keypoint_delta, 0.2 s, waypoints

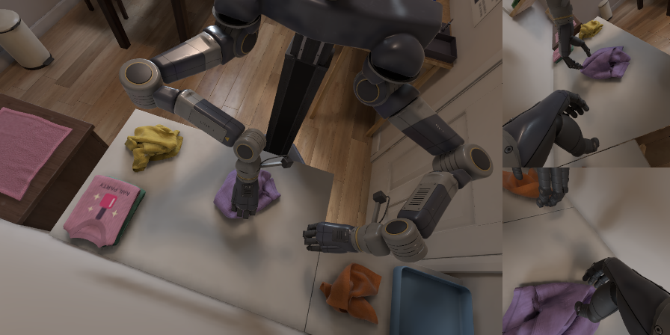R 48 722 209, 1 99 17, -3 17 -98, 42, tips 15 18 124, 21 76 125, 4 76 125, -13 76 122, -27 78 110. L 262 691 95, 8 100 -2, 97 -9 -21, 55, tips 15 -12 124, 21 -82 125, 4 -82 125, -13 -82 122, -28 -85 109. Base. Camera 1615, 7 91 41, 100 -7 0

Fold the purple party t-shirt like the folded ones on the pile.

R531502529489505492504499482t500500500i500500500m500500500r500501500l500501500 L499500500505500499497501501t500500500i500500500m500501500r500500500l500500500 B500500500
